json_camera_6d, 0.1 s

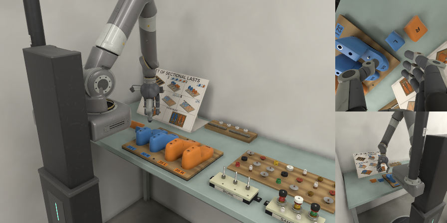R -87 15 1526, 1 92 39, 6 -39 92, 65, tips 0 -45 176, 30 43 178, 0 43 178, -30 42 178. Base. Camera 709, 1 -92 -38
{"arm": {"position": [-0.087, 0.015, 1.526], "rotation": [-0.998, -0.017, 0.055, 0.057, -0.390, 0.919], "gripper": 0.065, "thumb": [0.000, -0.045, 0.176], "index": [0.030, 0.043, 0.178], "middle": [0.000, 0.043, 0.178], "ring": [-0.030, 0.042, 0.178]}, "base": [0.000, 0.000, 0.000]}

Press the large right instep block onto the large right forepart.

{"arm": {"position": [-0.118, 0.006, 1.553], "rotation": [-0.965, 0.099, -0.243, -0.262, -0.374, 0.890], "gripper": 0.065, "thumb": [0.000, -0.045, 0.176], "index": [0.030, 0.043, 0.178], "middle": [0.000, 0.043, 0.178], "ring": [-0.030, 0.042, 0.178]}, "base": [0.000, 0.000, 0.000]}
